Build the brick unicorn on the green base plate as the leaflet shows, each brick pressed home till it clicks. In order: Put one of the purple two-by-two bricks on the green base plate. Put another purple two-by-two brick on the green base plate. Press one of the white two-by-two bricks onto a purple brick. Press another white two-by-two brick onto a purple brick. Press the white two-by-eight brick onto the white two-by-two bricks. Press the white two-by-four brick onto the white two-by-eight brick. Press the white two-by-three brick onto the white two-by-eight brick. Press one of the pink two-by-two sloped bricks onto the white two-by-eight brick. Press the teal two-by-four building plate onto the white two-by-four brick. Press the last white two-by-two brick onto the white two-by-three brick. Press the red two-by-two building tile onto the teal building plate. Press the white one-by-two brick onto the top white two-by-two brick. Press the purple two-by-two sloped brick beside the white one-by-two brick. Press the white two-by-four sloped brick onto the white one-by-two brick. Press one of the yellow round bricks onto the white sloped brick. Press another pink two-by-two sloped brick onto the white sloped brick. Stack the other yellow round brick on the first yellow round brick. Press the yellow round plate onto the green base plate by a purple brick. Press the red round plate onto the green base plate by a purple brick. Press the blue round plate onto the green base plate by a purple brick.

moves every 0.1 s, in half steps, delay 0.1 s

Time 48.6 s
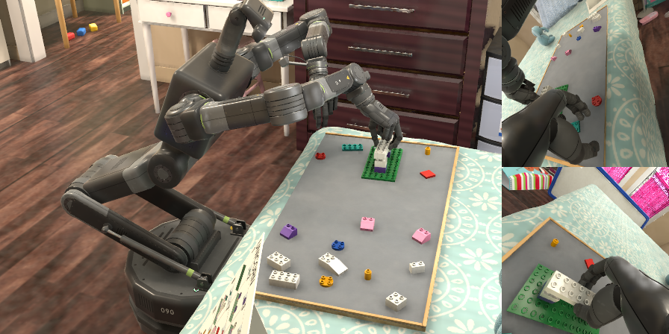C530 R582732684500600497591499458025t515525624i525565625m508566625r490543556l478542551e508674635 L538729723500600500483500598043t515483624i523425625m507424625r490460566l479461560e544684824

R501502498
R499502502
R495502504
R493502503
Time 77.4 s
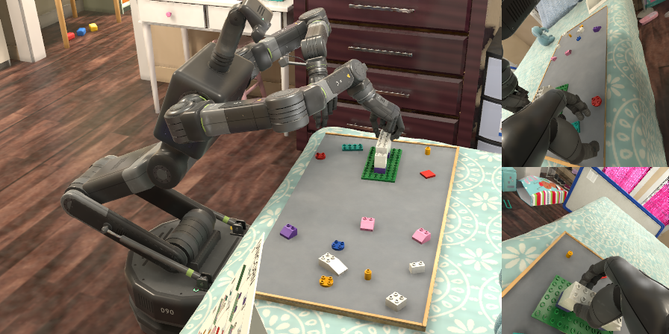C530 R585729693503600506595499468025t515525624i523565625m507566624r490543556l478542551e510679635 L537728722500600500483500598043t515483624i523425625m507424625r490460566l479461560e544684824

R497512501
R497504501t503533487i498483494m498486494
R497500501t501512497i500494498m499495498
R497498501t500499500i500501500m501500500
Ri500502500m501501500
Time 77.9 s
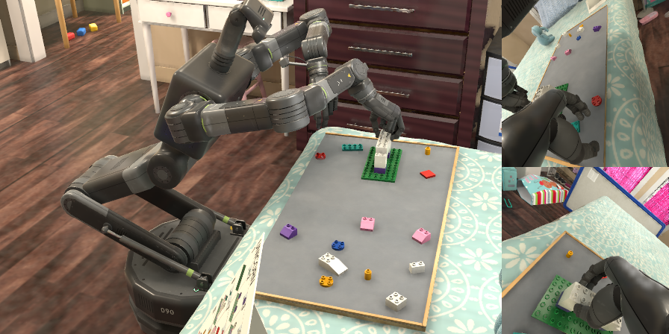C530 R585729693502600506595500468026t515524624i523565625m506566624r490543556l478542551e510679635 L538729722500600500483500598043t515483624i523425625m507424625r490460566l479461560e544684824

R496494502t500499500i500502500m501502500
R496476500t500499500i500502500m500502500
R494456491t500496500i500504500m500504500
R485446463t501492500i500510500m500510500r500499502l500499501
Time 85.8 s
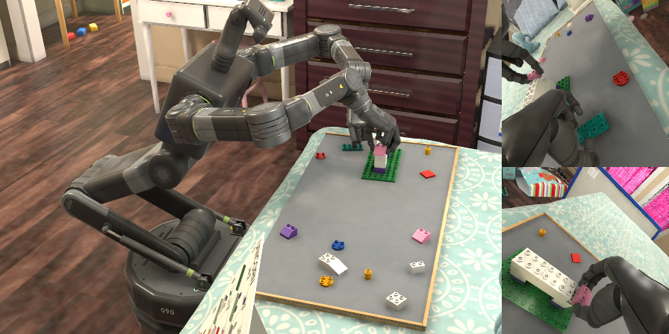C530 R577726668499600500596501474025t515525624i524566625m506565625r490543556l478542551e497679617 L564745711500600500506500600027t517482606i516424607m506456574r490460566l479461560e553695811

R501508510501498498500
R501510510
R500508504
R499504497501500498500
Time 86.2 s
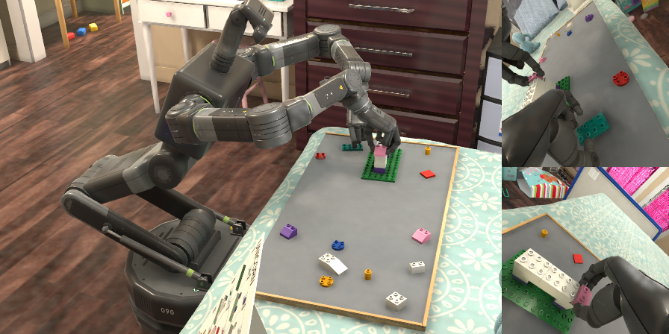C530 R577728669500600501597501475025t515525624i524566625m506565625r490543556l478542551e497680617 L564745711500600500506500600027t517482606i516424607m506456574r490460566l479461560e553695811

R500502496
R501500498
R500500504
R496500507
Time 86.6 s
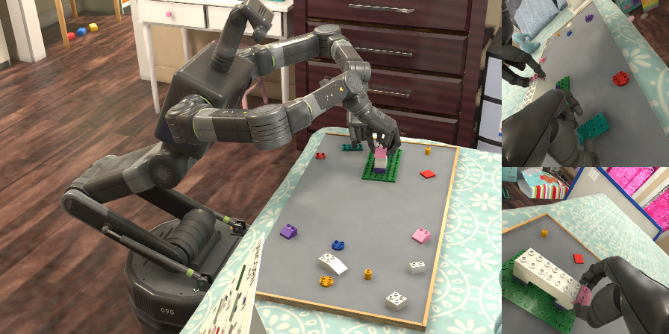C530 R577729669500600501597500475025t515525624i524566625m506565625r490543556l478542551e497680617 L564745711500600500506500600027t517482606i516424607m506456574r490460566l479461560e553695811

R492500505
R492500502
R493500496
R497500493m499482492
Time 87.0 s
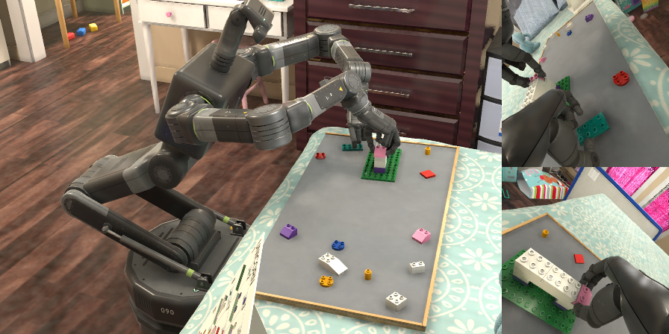C530 R577729670501600501597500474025t515525624i524566625m506566625r490543556l478542551e497680617 L564745711500600500506500600027t517482606i516424607m506456574r490460566l479461560e553695811

R500500493
R501502498
R499504502
R499508502
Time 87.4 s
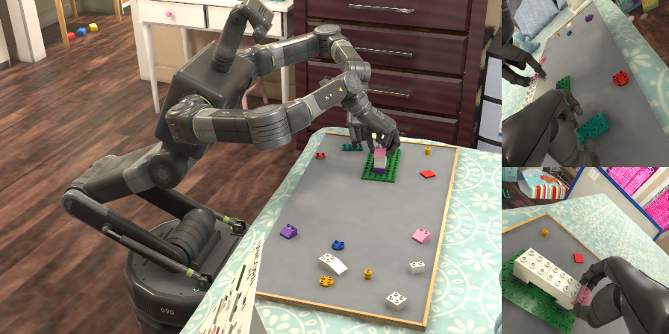C530 R577729669500600501597500475025t515525624i524566625m506565625r490543556l478542551e497681617 L564745711500600500506500600027t517482606i516424607m506456574r490460566l479461560e553695811

R499512502
R499516502
R499514502
hold
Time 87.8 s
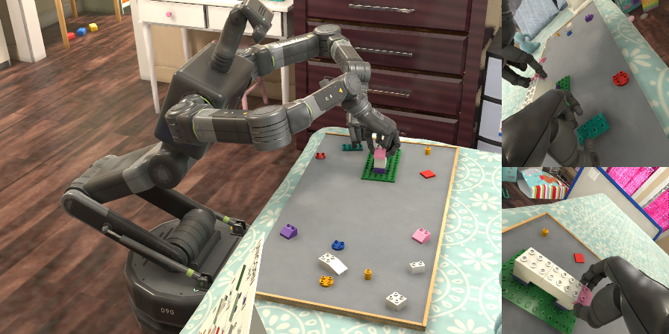C530 R577730669501600501597500474025t515525624i523566625m505565625r490543556l478542551e497681617 L564745711500600500506500600027t517482606i516424607m506456574r490460566l479461560e553695811

hold
R497508501t501527491i498488496m500486494l500500499 L498510499
R497502501t501519495i499492498m500490496 L499522497499502502500
R497500501t500507499i500497499m500496499l501500500 L498526499
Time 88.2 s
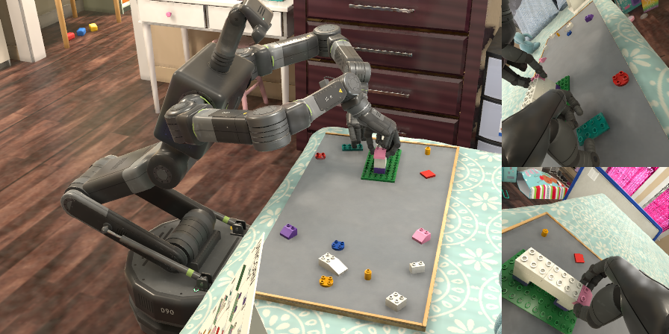C530 R577730669501600501597500474025t515525624i523565625m505565625r490543556l478542551e498681617 L564746711500600500506500600027t517482606i516424607m506456574r490460566l479461560e553695811

R497498501t500499500i501500500m499500500l500500501 L498518499t500498500i500503500
Ri500501500m500501500 L497510501t500496500i500505500
R497494501t500499500i500502500m500502500 L497506501
R497480501t500499500i500503500m500502500e500488504 Lt500497500i500505500
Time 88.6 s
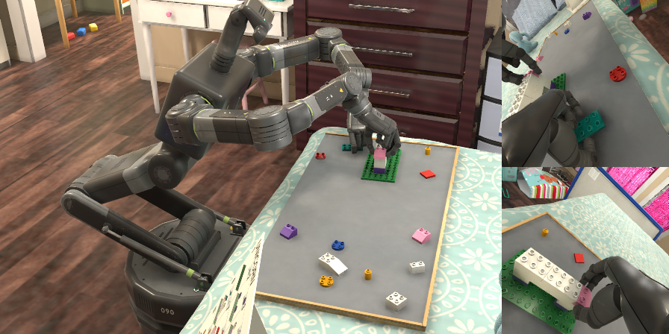C530 R577730669500600501597500474029t515522625i524567625m505566625r490543556l478542551e498681617 L564750711499600500507500600024t517480606i516427607m506456574r490460566l479461560e553697811

R495462501t500495500i500506500m500506500r500499501l501500501e495478504 Li500505500
R481448500500500500500t500494500i500508500m500508500r500500503l500500503
R462446500t500496500i500506500m501507500r500499504l501498505 Lt501497501i501504501
R428460498t500499500r500497504l500499503 Li501504501
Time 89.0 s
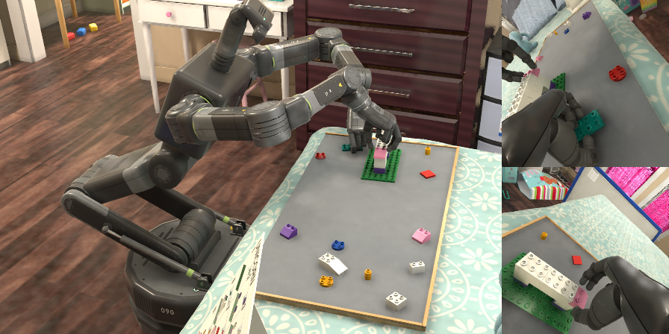C530 R576724669500600501597500475039t515518625i523573625m505572625r490542557l478542553e496678617 L564750711500600499507501600018t516477606i517432607m506456574r490460566l479461560e553697811

R398480498r500497504l501498504 Lt500501500i500501500
R376506497r500498504e438494452 Lt500498499i500502499m500500498r500500499l500500499
R373522497r500500502l501499503e437500454 Lt500496498i500504498m500500497r500500497l501500497
R388534499r500500502 Lt500494498m500500497
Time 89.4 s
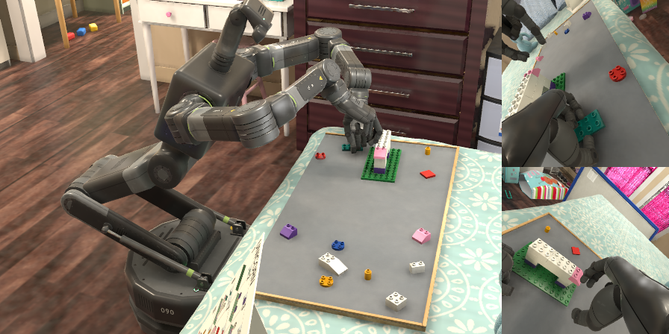C530 R560720669501600501597500475044t515517625i523576625m506576625r490539563l478539558e487675610 L564750711499600500507501600017t517477606i517433607m506456574r490460566l478461560e553697811

R408540500 Lt500494498i501507498m500500497r500500497l501499497
R437538499r500500502 Lm500500497r500500497l501500497
R459528498r500501501 Lm500500497l500500498
R479514499r500501501 Lm500500497r500500497l500500498
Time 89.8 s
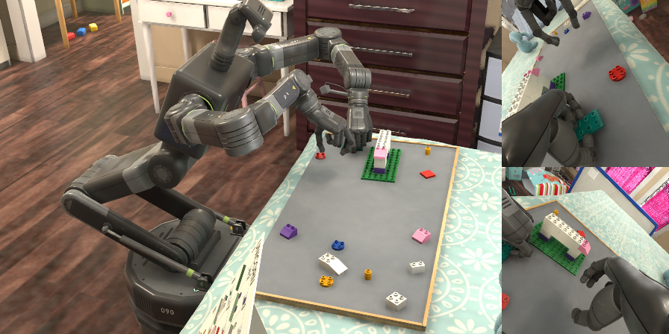C530 R542727668501600501597500475044t515517625i523576625m506576625r490539565l479539559e479677604 L563750711500600500507500600016t517475606i517433607m506456570r490460562l479460556e553697811

hold
Lm500500497r500499497l500499498
L498502499
Lm500500497r500499498l500499498
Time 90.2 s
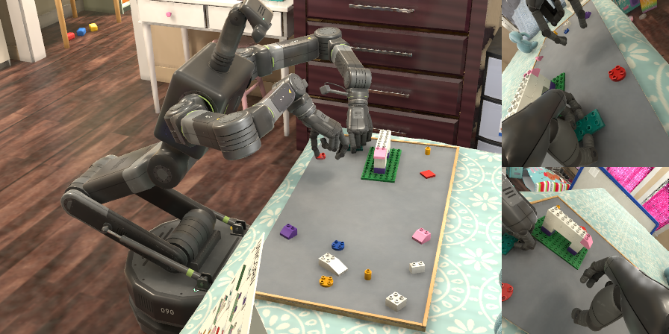C530 R539729668500600501597500474044t515517625i523576625m506576625r490540566l479539559e478678603 L563750711500600500507500600016t517475606i517433607m506456566r490459558l479460553e553697811

L498492499
L498476499
R497498501 L501446494m500499499r500499499l500499499
L507414485500504500500e505464480
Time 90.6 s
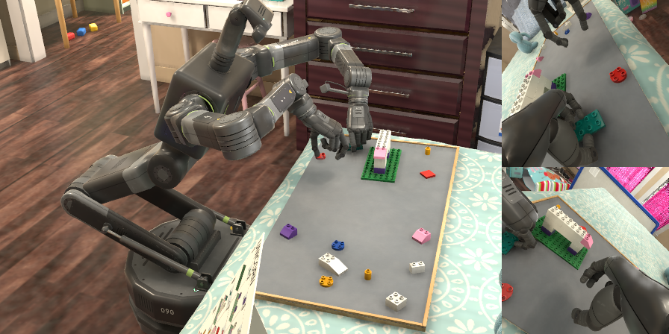C530 R540729668500600501597500474044t515517625i523576625m506576625r490540566l479539559e478678603 L564748711499600500507500600015t517475607i517433608m506456564r490459557l478459552e553697811

L513390471501510503500e512456458
L523378455501516505500r499499499e517452433
L532386435502518508500
L543408414502520508500
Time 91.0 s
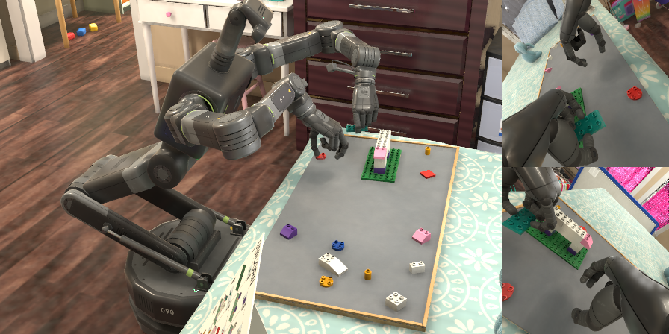C530 R539729668500600501597500475044t515517625i523576625m506576625r490540566l479539559e478678603 L567728705497600500514500599016t517475607i517433608m506455563r490458556l478458551e555689804

L549440401500520507500
L551474398501518505500
L545502411500514504500
L532526433501508503500e498514403
